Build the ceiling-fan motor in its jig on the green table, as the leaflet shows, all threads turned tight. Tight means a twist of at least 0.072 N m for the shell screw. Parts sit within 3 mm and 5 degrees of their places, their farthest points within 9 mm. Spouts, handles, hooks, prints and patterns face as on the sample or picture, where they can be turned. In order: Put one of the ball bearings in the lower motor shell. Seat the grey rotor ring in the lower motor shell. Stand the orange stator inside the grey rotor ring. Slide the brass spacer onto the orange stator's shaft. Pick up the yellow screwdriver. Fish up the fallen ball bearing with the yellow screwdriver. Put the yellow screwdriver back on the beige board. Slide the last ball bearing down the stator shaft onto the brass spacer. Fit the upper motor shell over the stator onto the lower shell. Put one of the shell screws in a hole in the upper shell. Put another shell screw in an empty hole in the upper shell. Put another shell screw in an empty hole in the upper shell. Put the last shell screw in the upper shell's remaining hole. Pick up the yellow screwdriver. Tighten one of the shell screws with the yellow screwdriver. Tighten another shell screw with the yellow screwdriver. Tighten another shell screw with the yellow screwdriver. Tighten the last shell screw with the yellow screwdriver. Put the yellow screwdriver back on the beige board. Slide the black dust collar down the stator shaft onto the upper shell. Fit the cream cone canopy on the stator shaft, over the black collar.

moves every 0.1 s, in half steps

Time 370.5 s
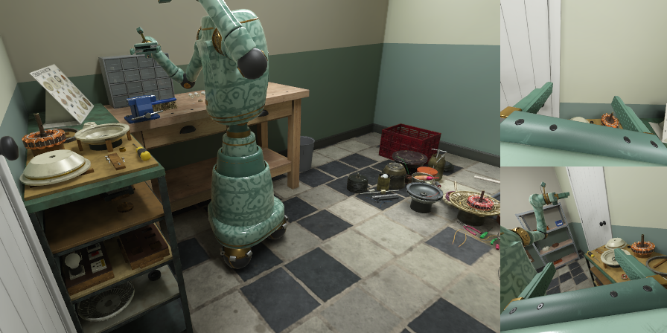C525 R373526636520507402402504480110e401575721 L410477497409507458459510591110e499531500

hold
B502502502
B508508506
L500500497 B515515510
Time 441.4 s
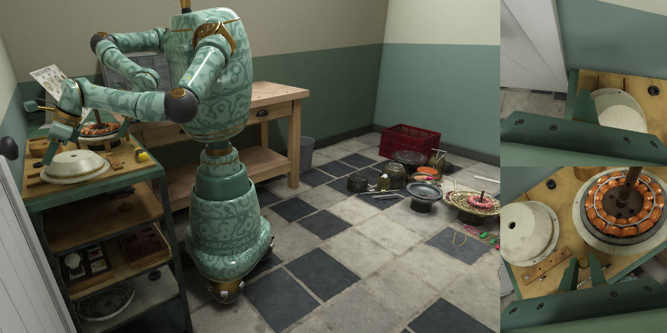C525 R377588518446583488478500598021e357515567 L352587447450582474455501590000e451550451

R473420518500474500500
R464424523500472500500
R457428527501472502500e445470577
R451434532501472502500e445482588
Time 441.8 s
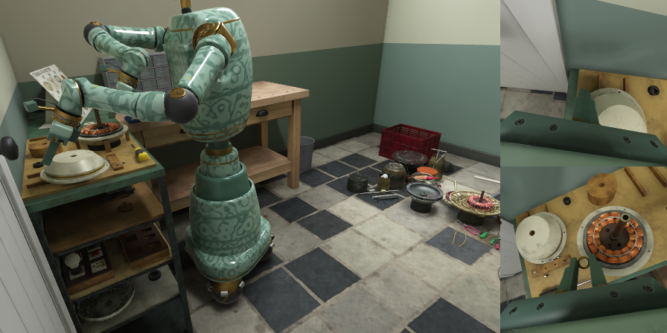C525 R369572523450583477458500591021e346506581 L352587447450582474456501590000e451550451

R447440536500472500500e450494594
R444450539500472500500
R442462540501472502500
R448478538501478502500
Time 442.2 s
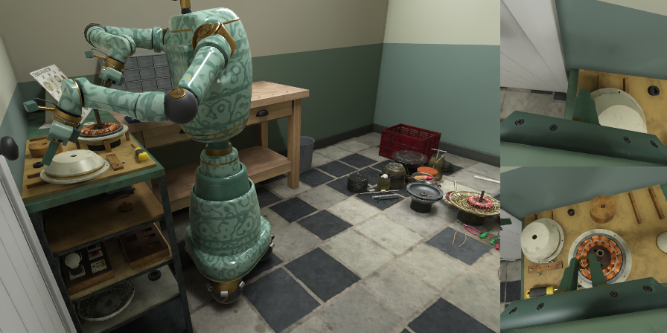C525 R357562531456583467440500580021e336506603 L352587448450582474455501590000e451550451

R455492534500484500500
R469502522500490500500
R482506513
R493504504
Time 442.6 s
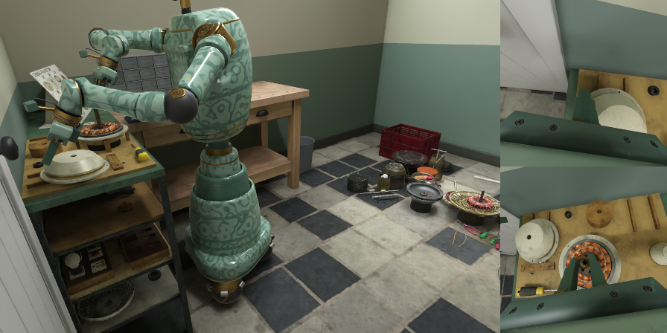C525 R351562535458583464435500576021e333510615 L352587448450582474455501590000e451550451

R498500501
hold
hold
R500502500498498501500
R502506499
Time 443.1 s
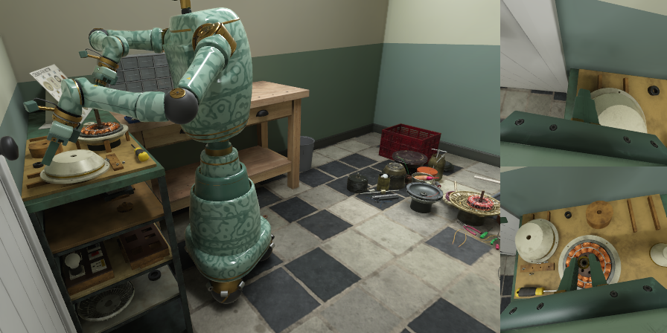C525 R351563535458583463434500576021e333511616 L352587448450582474455501590000e451550451

R503508500
R501508502
R501506502
R501504502
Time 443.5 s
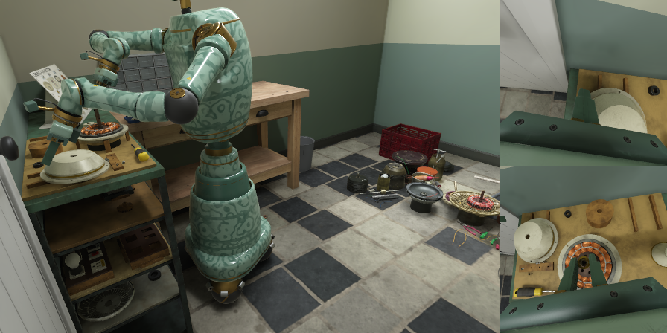C525 R351564535458583463434500575021e333512616 L352587448450582474455501590000e451550451

R500502500
hold
hold
hold
R501506502
